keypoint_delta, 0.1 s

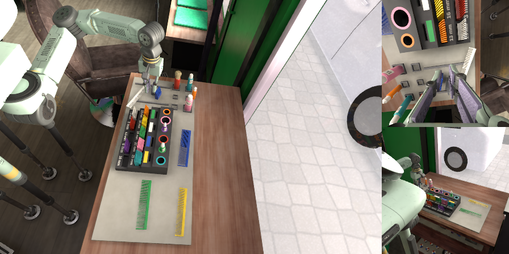R -67 669 654, 0 100 0, -98 0 18, 15. Base. Camera 798, 13 81 57, 99 -16 0

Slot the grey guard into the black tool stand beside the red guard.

R503509552495500499504500499 B500500500
